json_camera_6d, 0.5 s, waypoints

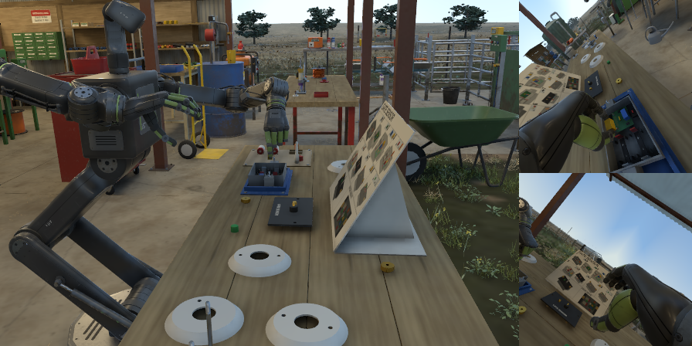R -175 -104 1105, 71 63 31, 69 -72 -11, 70, tips 15 5 125, 21 89 126, 4 89 125, -12 90 122, -27 91 108. L 35 -62 1482, 0 98 20, 5 -20 98, 8, tips 15 -31 124, 16 -63 125, 7 -45 63, -11 -42 56, -22 -42 51. Base. Camera 460, -3 -96 -29
{"right": {"position": [-0.175, -0.104, 1.105], "rotation": [-0.151, -0.289, 0.946, 0.688, -0.717, -0.109], "gripper": 0.070, "thumb": [0.015, 0.005, 0.125], "index": [0.021, 0.089, 0.126], "middle": [0.004, 0.089, 0.125], "ring": [-0.012, 0.090, 0.122], "little": [-0.027, 0.091, 0.108]}, "left": {"position": [0.035, -0.062, 1.482], "rotation": [-0.999, -0.006, 0.050, 0.051, -0.203, 0.978], "gripper": 0.008, "thumb": [0.015, -0.031, 0.124], "index": [0.016, -0.063, 0.125], "middle": [0.007, -0.045, 0.063], "ring": [-0.011, -0.042, 0.056], "little": [-0.022, -0.042, 0.051]}, "base": [0.000, 0.000, 0.000]}

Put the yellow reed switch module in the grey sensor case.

{"right": {"position": [-0.175, -0.104, 1.105], "rotation": [-0.151, -0.289, 0.945, 0.689, -0.717, -0.110], "gripper": 0.069, "thumb": [0.015, 0.005, 0.124], "index": [0.021, 0.089, 0.126], "middle": [0.004, 0.089, 0.125], "ring": [-0.012, 0.090, 0.122], "little": [-0.028, 0.092, 0.108]}, "left": {"position": [0.031, -0.012, 1.459], "rotation": [-0.996, -0.016, 0.091, 0.092, -0.199, 0.976], "gripper": 0.000, "thumb": [0.017, -0.043, 0.120], "index": [0.017, -0.051, 0.121], "middle": [0.007, -0.045, 0.063], "ring": [-0.011, -0.043, 0.055], "little": [-0.021, -0.041, 0.051]}, "base": [0.000, 0.000, 0.000]}
